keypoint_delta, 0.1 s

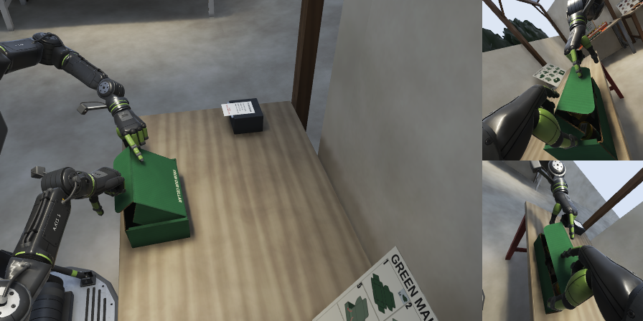R -343 838 788, 7 99 14, 41 -16 90, 56, tips 15 0 124, 27 103 125, 6 40 64, -10 38 59, -21 38 55. L -314 850 972, 25 89 -38, -47 46 75, 58, tips 16 -1 125, 14 -110 122, 4 -39 64, -9 -38 59, -21 -38 55. Base. Camera 989, 0 67 75, 100 -1 0

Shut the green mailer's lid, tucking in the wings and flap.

R494524489511502527515485521t500499500i500499500m500499500r500500500l501500501 L500499498493503510499503501t500500500i500500500m501499498r500500500l500500500 B500500500
